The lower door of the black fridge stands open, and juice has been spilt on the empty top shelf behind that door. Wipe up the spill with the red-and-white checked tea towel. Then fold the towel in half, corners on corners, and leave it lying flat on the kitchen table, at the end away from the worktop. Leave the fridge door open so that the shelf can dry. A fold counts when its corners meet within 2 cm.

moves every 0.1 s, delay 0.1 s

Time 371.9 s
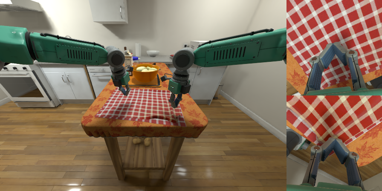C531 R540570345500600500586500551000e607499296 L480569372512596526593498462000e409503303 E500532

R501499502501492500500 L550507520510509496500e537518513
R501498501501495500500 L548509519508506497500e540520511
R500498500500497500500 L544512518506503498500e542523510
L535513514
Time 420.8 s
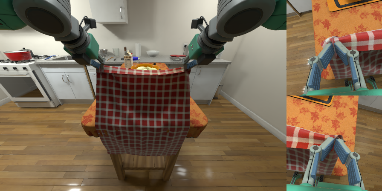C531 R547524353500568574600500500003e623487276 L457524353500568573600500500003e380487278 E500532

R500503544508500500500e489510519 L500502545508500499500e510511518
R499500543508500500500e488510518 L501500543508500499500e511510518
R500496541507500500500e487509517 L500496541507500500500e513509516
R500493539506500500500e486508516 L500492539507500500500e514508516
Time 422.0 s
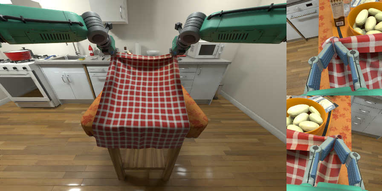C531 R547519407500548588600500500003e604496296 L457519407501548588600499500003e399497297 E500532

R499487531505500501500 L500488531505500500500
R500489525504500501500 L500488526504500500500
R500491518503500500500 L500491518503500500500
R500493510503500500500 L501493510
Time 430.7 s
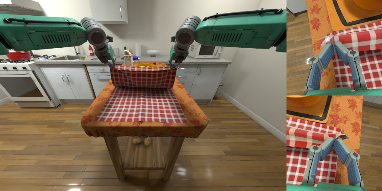C531 R545537392503577563600500495003e603499297 L454538396502577563600500496003e397501298 E500532

R498524458483500500500 L499524459483499500500e492504499
R498524460483499501500 L499524461484500501500e494505500
R499524462484500501500 L498524463484500501500e494506500
R498524463485500501500 L499524464485500501500e495507501
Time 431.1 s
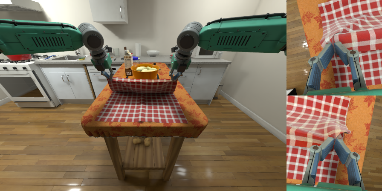C531 R544548374502590543600500496003e608500296 L454549378502590544600500496003e391502296 E500532

R498523465485500501500 L499523466486500500500e495507501
R499523466486500500500 L499523467487500500500e495509502
R498523467486500500500 L499523467487499501500e496510503
R498522467486500501500 L499522467486499501500
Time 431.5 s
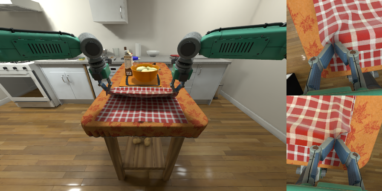C531 R543559360501597524600500496003e611503296 L453560364501597525600500496003e388505295 E500532

R499522467487500501500 L499522468487500500500
R500520470488500500500 L499519471488500500500
R499516475490500500500 L499516475490500500500
R499510483493500501500 L500511482493500500500
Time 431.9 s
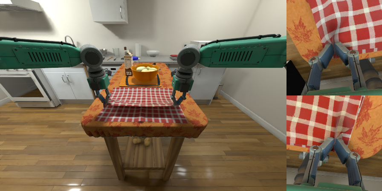C531 R543569346501600506600500496003e613506297 L453569351500600506600500497003e385507296 E500532

R499506488495500501500e501509503 L500507489495500500500e500508504
R500502493 L500502494
hold
hold
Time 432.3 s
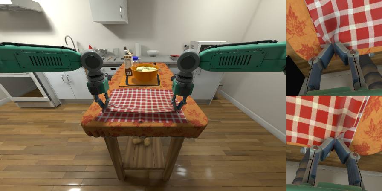C531 R543572342500600500600500496003e614508297 L452572347500600500600500496003e384510296 E500532

hold
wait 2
R500499500
R500499501 L500499500
R500499501
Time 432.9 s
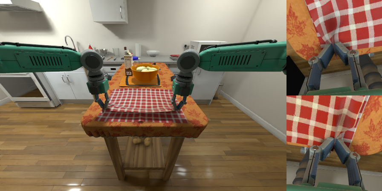C531 R543572343500600500600500495003e614508297 L452572347500600500600500496003e384510296 E500532

hold
L501498499
hold
hold
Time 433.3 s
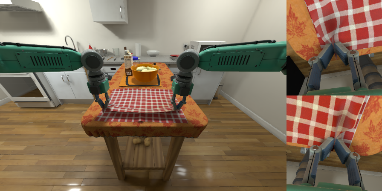C531 R543572343500600500600500495003e614508297 L453572347500600500600500496003e385510296 E500532

hold
R500500497500501496500 L499500498500500504500
R500502495500502492500 L499503496501500508500
R500505494499503488500 L500505495501500512500
R500507492498503484500 L500506494501500516500
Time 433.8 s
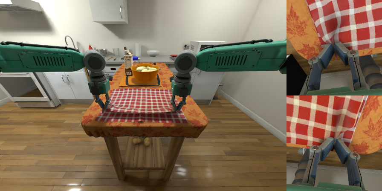C531 R542572343504600500600496494003e611507298 L452573347496600500600504496003e387508297 E500532

R499507491499504483500e469496511 L500507494500500517500e527495511
R499507492499504484500 L500507493500500516500e526498511
R500507492499504488500 L500507493501500512500e520500508
R500508493500503493500 L500506494501500507500
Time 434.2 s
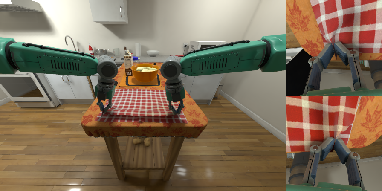C531 R542576340526597497596474489003e599504302 L452576345474597501597526496003e397505301 E500532

R500507494500502500500 L500506495500500501500
R500507495501502505500 L500506495499500496500
R501508496501502507500 L500506496499500493500
R501507497501501508500 L500505496500500491500
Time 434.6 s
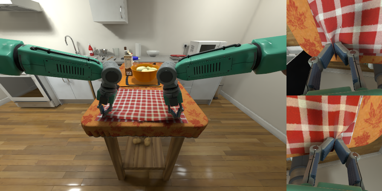C531 R542580337531595496594469485003e598505302 L453580342468595501595532496003e398506301 E500532

R501505498501500510500 L500504497500500489500
R501502498502500512500 L499502498500500488500
R502501498502499513500 L499501498499500488500
R502500499502498512500e526513494 L500500498499500488500e479514494
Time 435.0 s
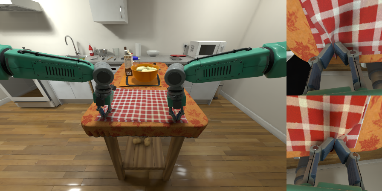C531 R542583336517599497597483484003e606507301 L452582342484599501599517496003e390509299 E500532

R502500499502498510500 L500500499500500490500
R501501499501499507500 L500500499500500493500
R500499499501500504500 L500499499500500496500
hold
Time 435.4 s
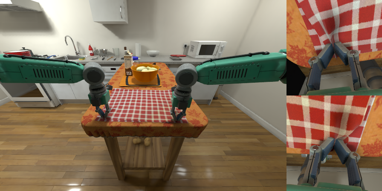C531 R543583337502600500599498486003e615511298 L452583341498600500600502496003e383513296 E500532

hold
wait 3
R501500499
R501500499499500501512 L500499499500500499512
R500501498
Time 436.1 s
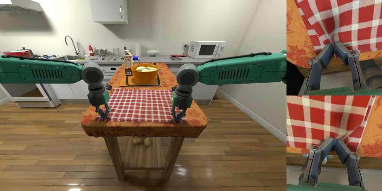C531 R543583337501600501599499486003e616511298 L452583342499600500600501496003e382513296 E500532

R500501498500501500517 L500500498500501500517
R502501498500502500500 L499500498
R504501499500504500507 L497499499500500500511
R505501499500506500500 L496499499
